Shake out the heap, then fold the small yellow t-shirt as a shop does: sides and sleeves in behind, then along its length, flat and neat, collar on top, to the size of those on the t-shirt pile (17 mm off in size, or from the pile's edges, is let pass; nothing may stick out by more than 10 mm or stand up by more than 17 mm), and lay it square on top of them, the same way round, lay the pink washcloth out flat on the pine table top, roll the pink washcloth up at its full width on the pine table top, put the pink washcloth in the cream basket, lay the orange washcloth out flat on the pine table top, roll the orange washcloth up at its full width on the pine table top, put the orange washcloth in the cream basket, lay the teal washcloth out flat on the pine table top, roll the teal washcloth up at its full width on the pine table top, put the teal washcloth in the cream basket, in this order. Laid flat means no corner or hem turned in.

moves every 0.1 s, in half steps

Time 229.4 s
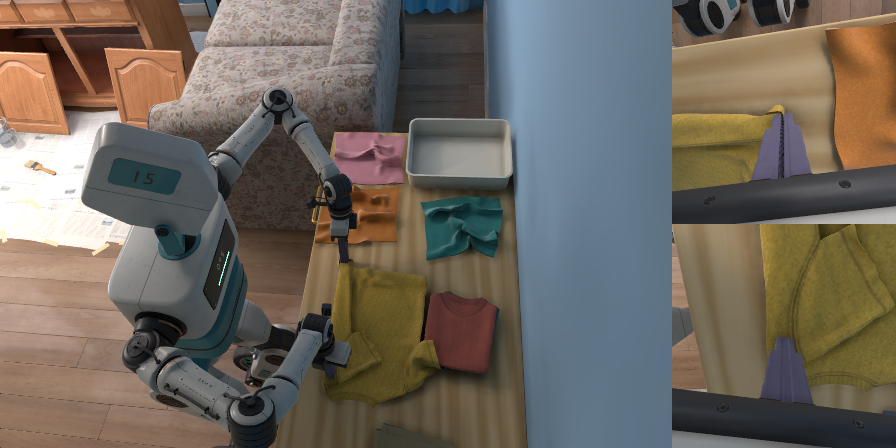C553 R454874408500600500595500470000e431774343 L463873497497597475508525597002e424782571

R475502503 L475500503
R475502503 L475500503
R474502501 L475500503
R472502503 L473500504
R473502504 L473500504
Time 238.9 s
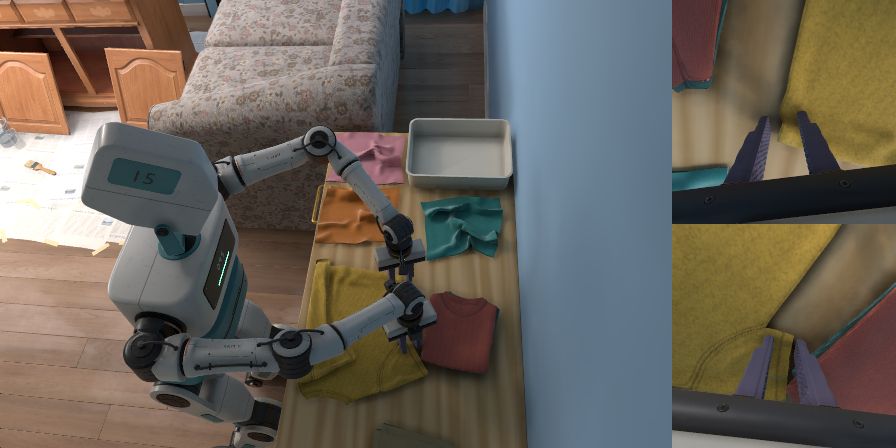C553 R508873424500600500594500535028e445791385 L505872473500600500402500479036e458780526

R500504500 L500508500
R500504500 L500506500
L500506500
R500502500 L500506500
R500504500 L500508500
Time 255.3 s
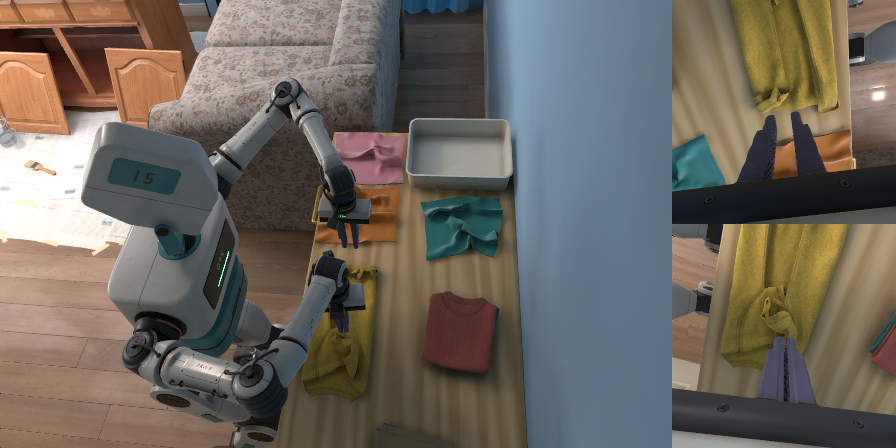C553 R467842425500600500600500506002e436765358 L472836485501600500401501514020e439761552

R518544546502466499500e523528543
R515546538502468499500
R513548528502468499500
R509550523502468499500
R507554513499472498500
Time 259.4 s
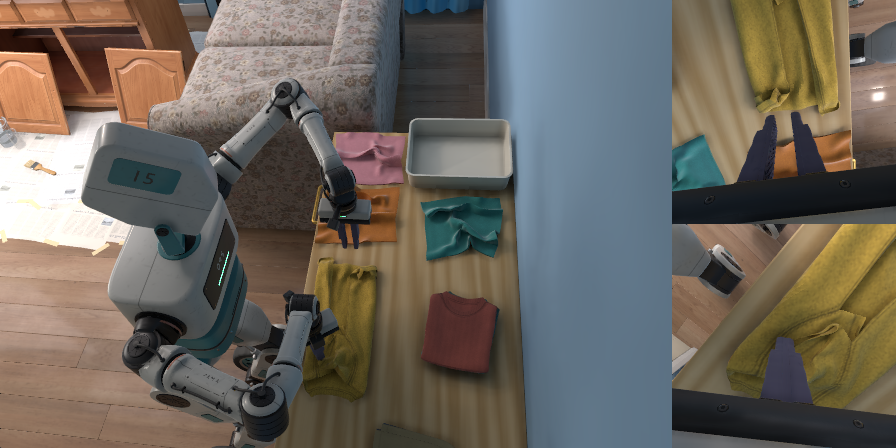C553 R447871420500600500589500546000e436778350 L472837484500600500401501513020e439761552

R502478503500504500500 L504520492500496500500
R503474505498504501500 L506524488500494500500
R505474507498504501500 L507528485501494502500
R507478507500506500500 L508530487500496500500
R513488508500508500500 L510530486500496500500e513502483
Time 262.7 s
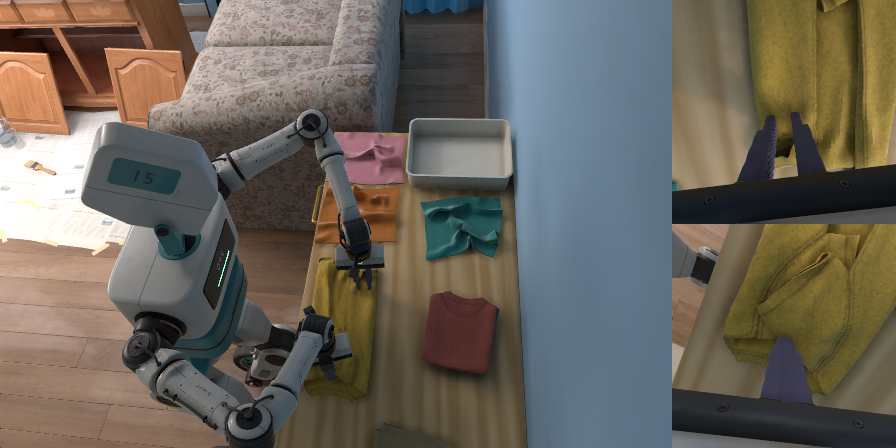C553 R455872406500600500598500521000e430778340 L478871472500600500400500499020e453774536

R500502500
R500504500
hold
R500504500
hold
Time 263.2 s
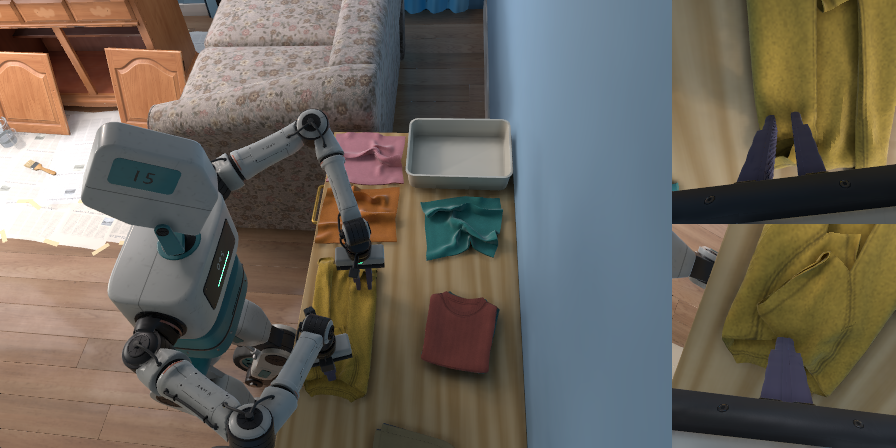C553 R455872406500600500598500521000e430779340 L478871472500600500400500499020e453774536

hold
hold
L501502504
R500502500 L501502509
R500504500 L502504516
R500506500 L502504520
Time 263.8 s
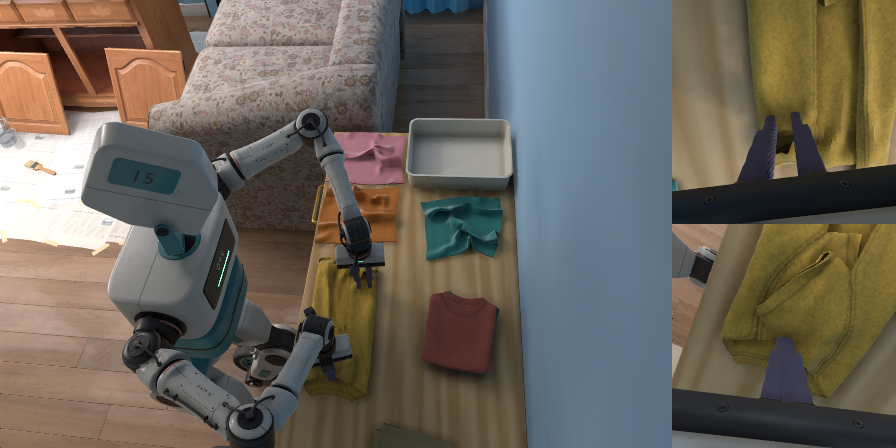C553 R455873406500600500598500521000e430779340 L479871474500600500400500499020e453774538

R500506500 L503504525
L503502525e490496517
L504500527500502500500e490496517
L503500528500504500500e488498521
L503502528
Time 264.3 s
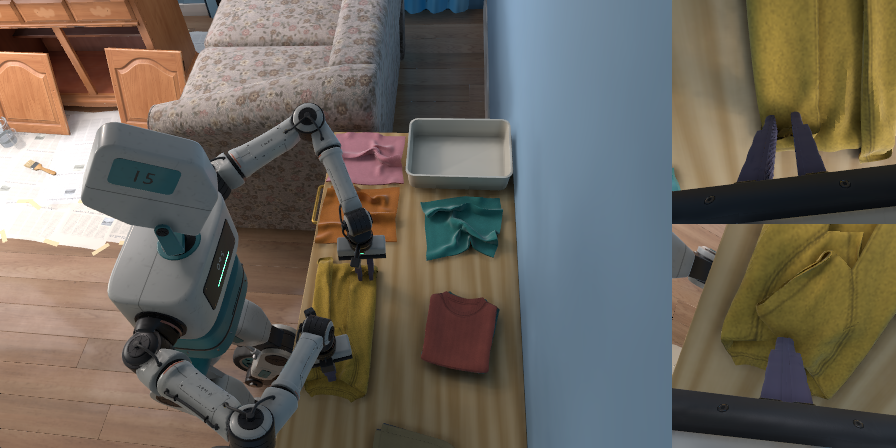C553 R455874406500600500598500521000e430779340 L480872481500600500400500501020e450774543

L503502528501504502500
L503500528501504502500
L503500528500504500500
L503500528
L503500528500504500500
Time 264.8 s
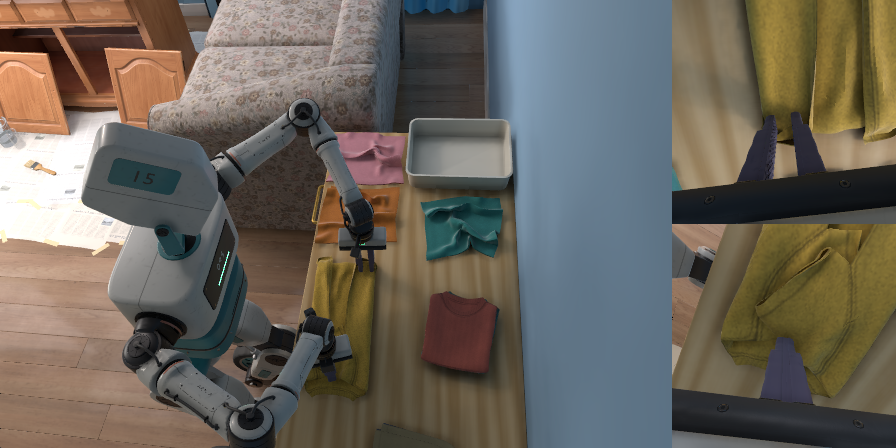C553 R455874406500600500598500521000e430779340 L480872488500600500400500504020e446774548

L503500528
L503502528500504500500
L503502528500504500500
L501504526500504500500
L500504524
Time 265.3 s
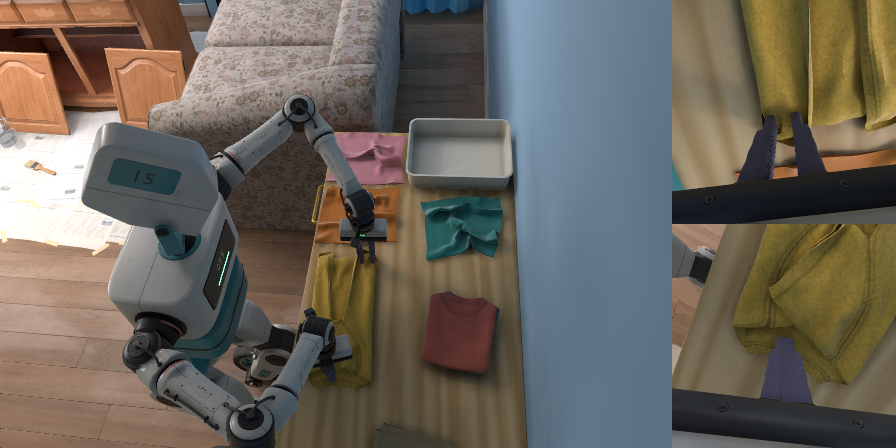C553 R455874405500600500598500521000e430779340 L481872496500600499400500508020e443775554

L501504522503504500500
L501502519
L502502513500502500500
hold
hold
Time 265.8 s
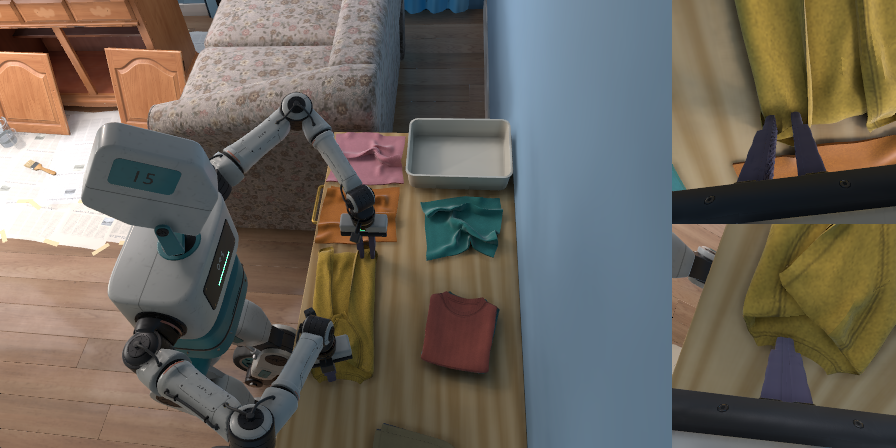C553 R455874406500600500598500521000e430779340 L481873500500600500400500510020e441776556

hold
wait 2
R500502500
hold
R500504500
hold
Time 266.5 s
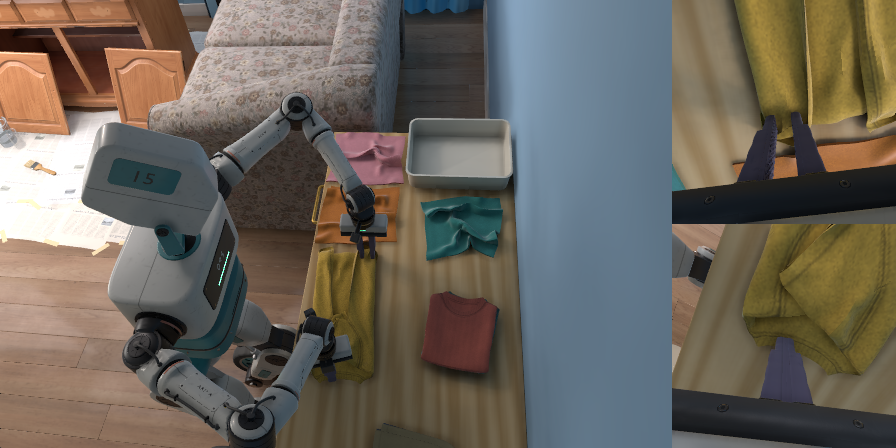C553 R455874406500600500598500521000e430780340 L481873500500600500400500510020e441776556

R500502500
R500502500
hold
R500502500
R500502500
hold
R500502500
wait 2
R499502496
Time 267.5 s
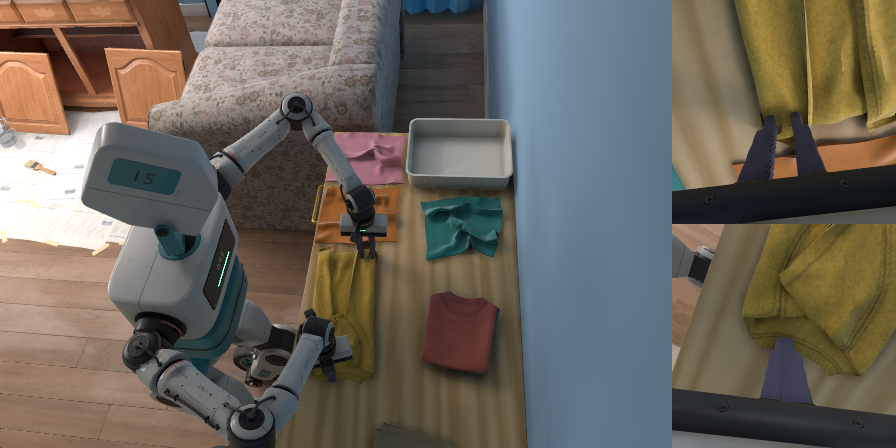C553 R455875406500600500598500521000e430780340 L481873500500600500400500510020e441776556

R500502493
R499502488 L500502503
R498502484
R497502482
R496504481 L501500502
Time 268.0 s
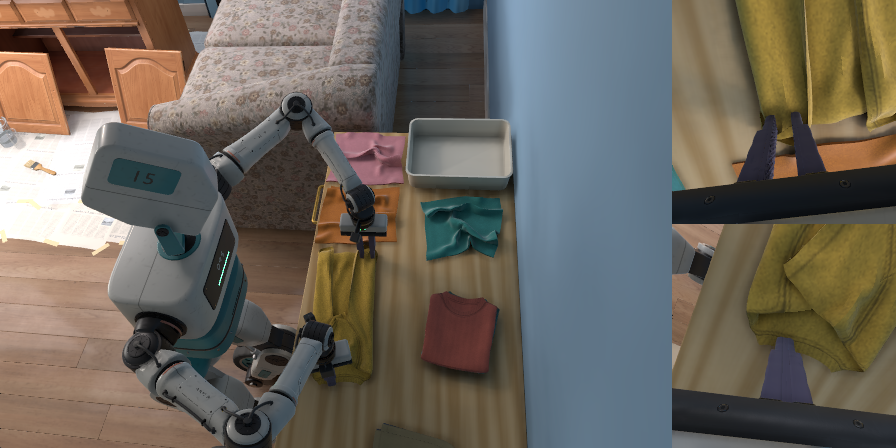C553 R455875402500600500598500521000e428780338 L481873500500600500400500510020e441776556

R498504480 L501500504
R498502480
R497502478 L501502502
R497504478 L501502502
R498504480
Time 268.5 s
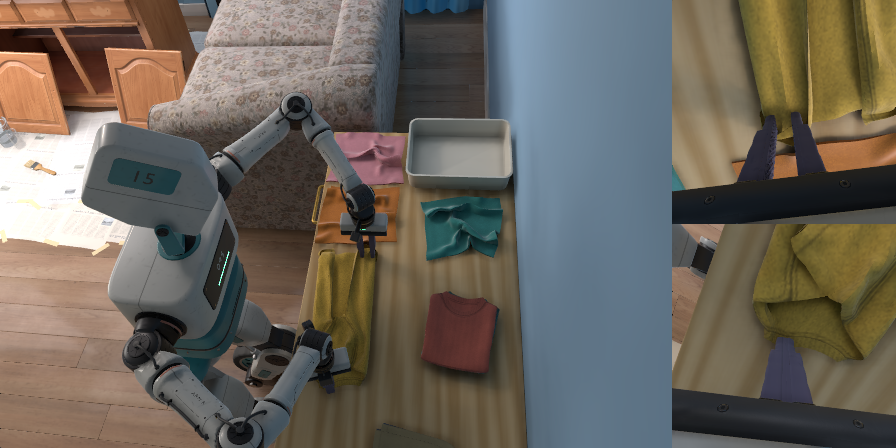C553 R454875397500600500598500521000e425780334 L481873501500600500400500510020e440776557

R497504482
R497504485 L500502503
R498504487
hold
hold
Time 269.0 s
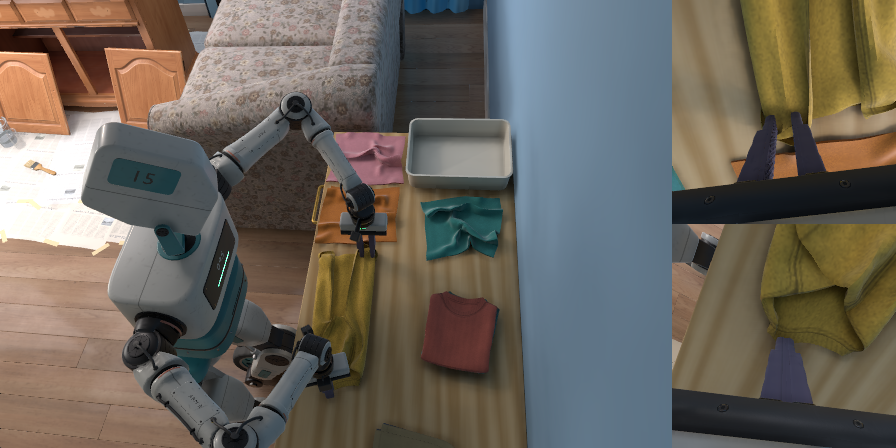C553 R454875395500600500598500521000e423780332 L481873501500600500400500510020e440776557

hold
L502498499504500499500
L500496497507500500500
L499492496510500497500e513482481
L499488496513500498500
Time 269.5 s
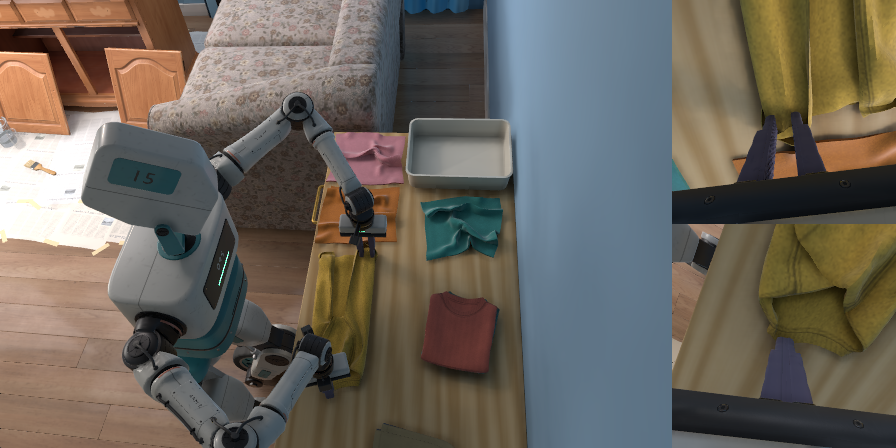C553 R454875395500600500598500521000e423780332 L481872500501600506400500510020e442774554

L501484494516500498500
L501484494518500497500
L500484497518500497500
L499482498516500498500
L499482498
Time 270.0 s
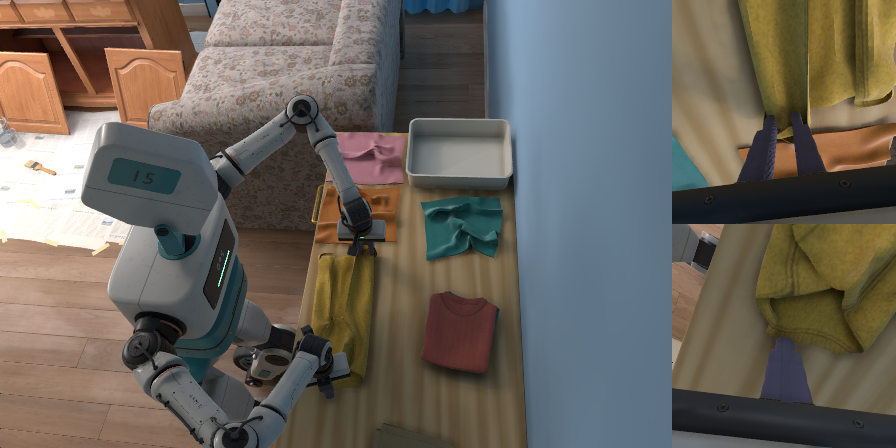C553 R454875395500600500598500521000e423780332 L481867499503598521400501510020e447770546

L498482497503500500500
L499482498
L500480497
L500480497
L499482498
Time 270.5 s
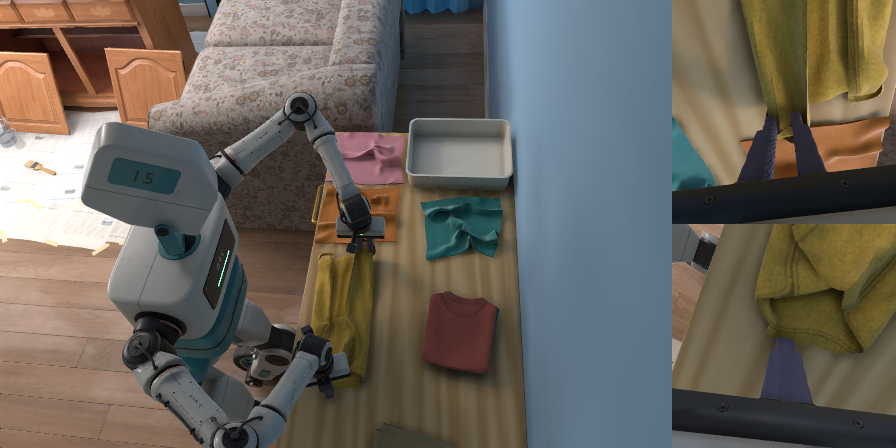C553 R454875395500600500598500521000e423780332 L481862499503598521400501510020e446768546

L497486500
L499490498
L500496500
hold
hold
hold
